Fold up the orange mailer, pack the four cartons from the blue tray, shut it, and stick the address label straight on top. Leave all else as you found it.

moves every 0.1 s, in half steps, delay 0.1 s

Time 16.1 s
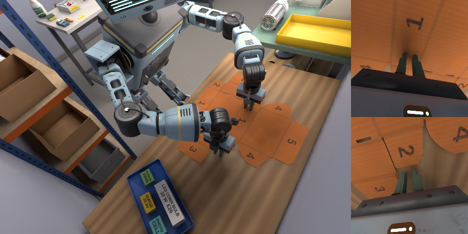C552 R509695337494600493579500439016e435628345 L551695393500600500422500562015e545631469

hold
hold
hold
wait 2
R510506516 L500510500
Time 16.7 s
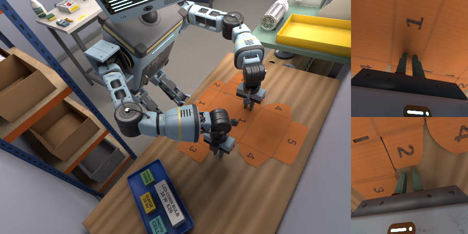C552 R509696337494599492580499439016e435628345 L551695393500600500422500562015e545631469

R518500528 L500514500
R519486525 L500516500
R509476508
R498494494
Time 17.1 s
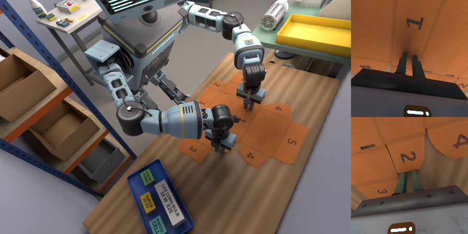C552 R511693340494599491579500439016e437627346 L551695393500600500421500562015e545632469

R490520484502500499500
R498520494
R513504513
R515486518
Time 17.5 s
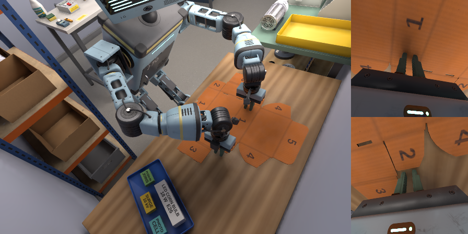C552 R511696340494599492579500439016e437629346 L551695393500600500421500562016e544632469

R510468511e507480502
R515456518e508470504
R522454526
R527460529
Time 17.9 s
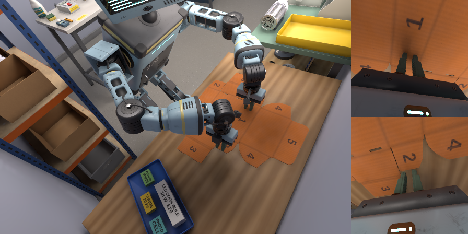C552 R513688342494599491579500439016e438625347 L551695393500600500421500562016e544632469

R529470536502500499500
R537482546505500496500
R543498551508500493500
R540518550510500492500
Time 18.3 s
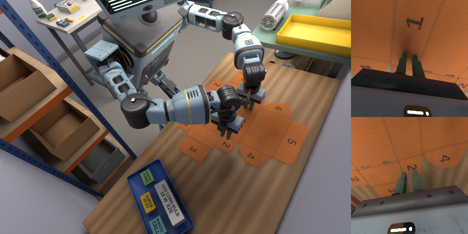C552 R521683353497600495579499439016e445623350 L551695393500600500421500562016e544631469

R539530546512500492500
R531542536e520520514
R524546526e520518514
R514544516e512518511
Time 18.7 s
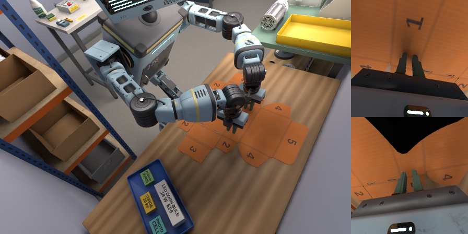C552 R527690361500600500579500439016e449627353 L551695393500600500421500562016e544631469

R506536506 L501512504
R503520501 L516494522502500499500
R500508500 L535474545504500499500
L551472563505500496500e537474553
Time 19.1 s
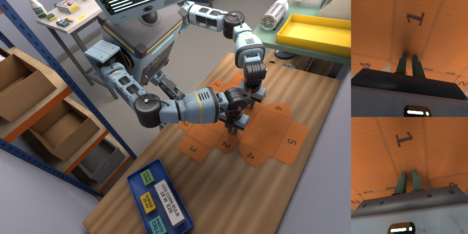C552 R528695362501600500579500439016e451630354 L553694396501600502421500562016e546631470

L558488571507500496500e536480555
L559498575507500496500e534488556
L559502573507500496500
L544510555507500496500
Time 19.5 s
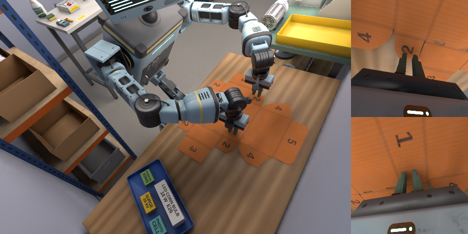C552 R528695362500600500579500439016e451630354 L565691412504600506421500562016e554627483

L527524535505500496500
L512528517
L506524504
L502514499
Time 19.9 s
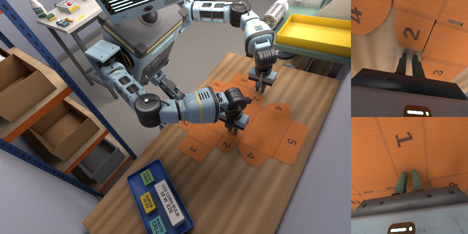C552 R528695362500600500579499439016e451630354 L570696418506599508421500562016e557629489

hold
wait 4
R500510500 L490506482
R500516500 L481498469
L481486470500502500500
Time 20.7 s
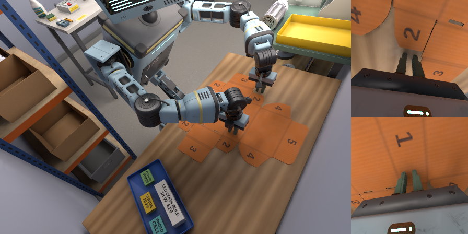C552 R528695363501600499579499439016e451630354 L570696418506599509421500562016e556629488

L495476487
L504494501
R501516502502500499500 L513518513e508502516
L506520504
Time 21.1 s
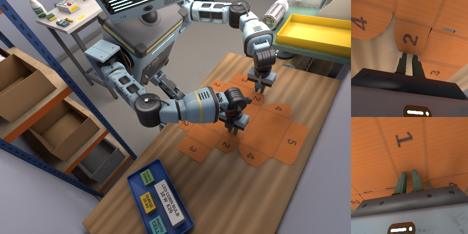C552 R528695362501600500579499439016e451630354 L569694416507599509422500562016e556629487

R501516502 L490504484
L487484479
L491466486
L485454480
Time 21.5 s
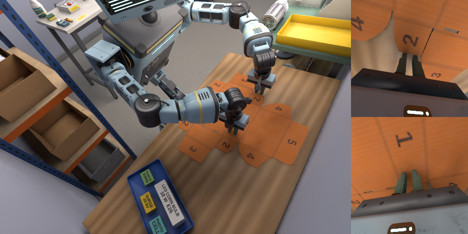C552 R528695362500600499579499439016e451630354 L569693415507599510422500562016e555627485

L478454472
L476462468
L472470461499500503500
L465484453496500506500e479490463
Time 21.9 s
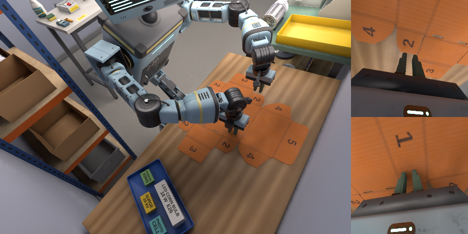C552 R528695362501600500579499439016e451630354 L563684409507599509422500562016e552624479

L460498446492500507500
L461516448490500508500
L463532454490500508500
L472542461493500504500
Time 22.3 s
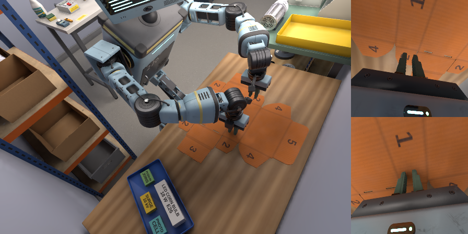C552 R528695362501600500579499439016e451630354 L556684399502600504422499562016e549624474

L481546470
L488544483
R497514499 L495536491
R485494480500500500500 L501522496
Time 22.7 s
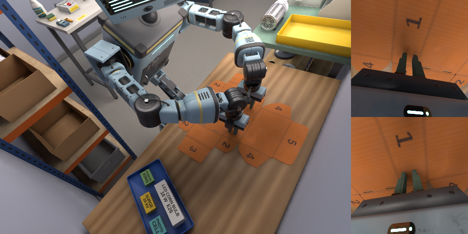C552 R528695362501600500579499439016e451630354 L550694393500600501422500562016e544631468

R466476457499500503500
R451474437495500504500 L500504500
R443488426493500504500e454484471
R442498423493500504500e450486473
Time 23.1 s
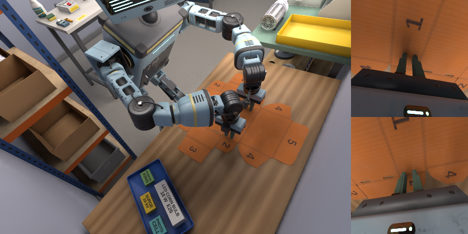C552 R520692352498600497579500439016e442628349 L551695392500600501422500562015e544632468

R446500428494500506500e459492478
R458512445494500506500e472502486
R475522464495500504500
R488526483
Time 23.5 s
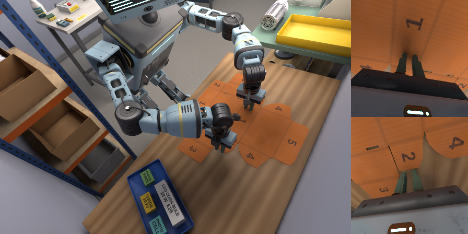C552 R510693338495600492579500439016e435627345 L551695392500600501422500562015e544632468

R496524495
R500514500
hold
hold
